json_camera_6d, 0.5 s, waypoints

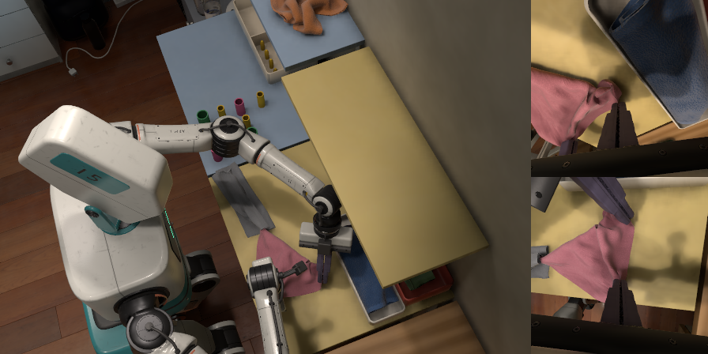R 24 302 1491, 11 31 94, 27 91 -33, 2. L 152 264 1522, 1 80 59, 98 11 -15, 2. Base. Camera 1515, -9 -47 -88
{"right": {"position": [0.024, 0.302, 1.491], "rotation": [0.958, -0.286, -0.016, 0.265, 0.907, -0.329], "gripper": 0.002}, "left": {"position": [0.152, 0.264, 1.522], "rotation": [0.186, -0.584, 0.790, 0.983, 0.106, -0.152], "gripper": 0.002}, "base": [0.000, 0.000, 0.000]}

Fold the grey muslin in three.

{"right": {"position": [0.028, 0.324, 1.491], "rotation": [0.954, -0.299, -0.009, 0.279, 0.902, -0.328], "gripper": 0.000}, "left": {"position": [0.148, 0.256, 1.516], "rotation": [0.157, -0.547, 0.822, 0.988, 0.081, -0.134], "gripper": 0.000}, "base": [0.000, 0.000, 0.000]}
